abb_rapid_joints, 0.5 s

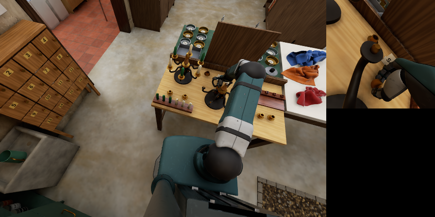R joints 15 73 68 16 -10, 688 -163 19, -24 -4 -97, 96 -12 -24, 22, tips 15 26 124, 24 64 125, 6 63 125. Torso joints 736. Base. Camera 1 184 886, 43 8 -90, 17 -98 0
MoveAbsJ [15.4,73.3,67.6,15.6,-9.9], vmax, fine, tool0;
g_MoveTo 22.3;
Set_thumb [15.0,26.4,124.0];
Set_index [24.0,64.3,125.2];
Set_middle [6.3,63.2,124.9];
Set_torso [735.5];
Set_base [0.0,0.0,0.0];

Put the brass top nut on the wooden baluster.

MoveAbsJ [15.4,68.7,70.8,17.0,-9.8], vmax, fine, tool0;
g_MoveTo 7.3;
Set_thumb [15.3,36.3,122.0];
Set_index [23.5,60.1,124.3];
Set_middle [6.1,58.4,123.2];
